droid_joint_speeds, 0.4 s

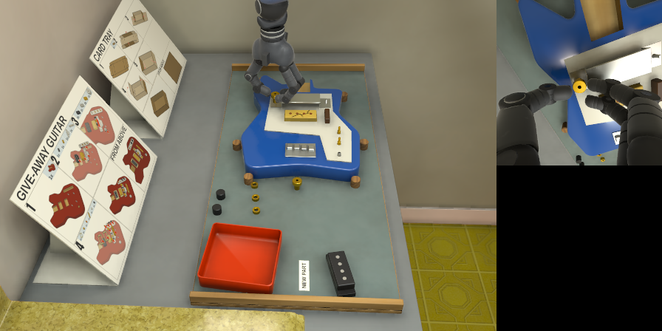R joints 119 36 -129 83 -73 25 -41, 882 -368 82, -1 1 -100, -99 12 1, 21, tips 0 -23 159, 15 21 160, -15 21 160. Torso joints 547. Base. Camera 490 762 911, 29 -68 -67, -93 -35 -5

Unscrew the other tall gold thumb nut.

[-0.13, 0.06, 0.25, -0.07, -0.18, -0.14, 1.76, 0.86, 0.000, 0.000, 0.000, 0.000, 0.000, 0.000, 0.000, 0.000, 0.000, -0.001, 0.000, 0.000, 0.000]
